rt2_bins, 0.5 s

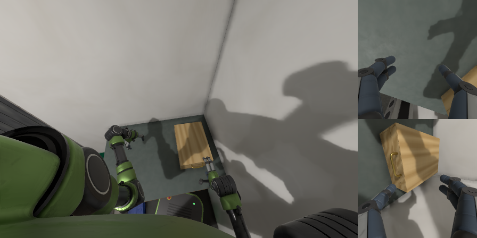R 332 -107 230, 72 30 -63, 58 24 78, 90, tips 0 -54 146, 12 54 146, -12 53 146. L 406 406 167, 0 0 -100, 73 -68 0, 89, tips 0 53 146, 12 -53 147, -12 -52 147. Base. Camera 102 16 1016, 56 12 -82, 22 -98 0

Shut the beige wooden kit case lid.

0 129 128 133 127 129 128 72 128 128 128 128 128 128 128 128 128 128 128 128 128 128 128 74 128 128 128 128 128 128 128 128 128 128 128 128
